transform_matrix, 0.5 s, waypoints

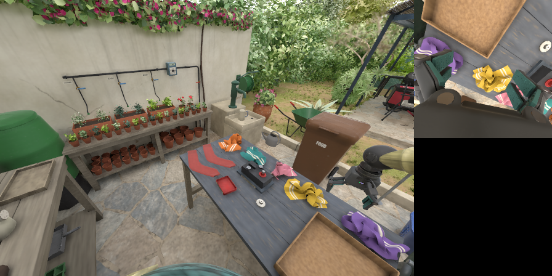R 787 -204 249, -1 0 -100, 5 100 0, 112. Base. Camera 120 54 810, 65 51 -56, 62 -78 0
matrix: -0.999 0.052 -0.010 0.787 0.052 0.999 -0.004 -0.204 0.010 -0.005 -1.000 0.249; gripper: 0.112
base: 0.000 0.000 0.000

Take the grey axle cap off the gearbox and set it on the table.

matrix: -0.981 0.193 -0.007 0.813 0.193 0.981 -0.001 -0.003 0.006 -0.002 -1.000 0.224
